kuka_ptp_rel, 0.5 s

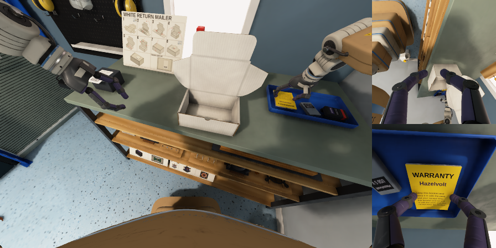R joints 104 30 -126 33 -62 22 29, 594 -497 31, 32 -11 -94, 31 95 0, 68, tips 0 -44 146, 0 41 146. L joints 132 51 -113 110 -54 32 -20, 414 206 164, 14 -51 -85, 99 1 16, 25, tips 0 21 146, 0 -20 146. Torso joints 422. Base. Head 0 52. Camera 105 -1 434, 62 0 -79, 0 -100 0

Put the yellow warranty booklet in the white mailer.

R: PTP_REL {A1 12.31, A2 16.41, A3 12.26, A4 38.43, A5 -10.91, A6 -15.83, A7 5.40}
R: GRIP(53.1)
L: GRIP(25.3)
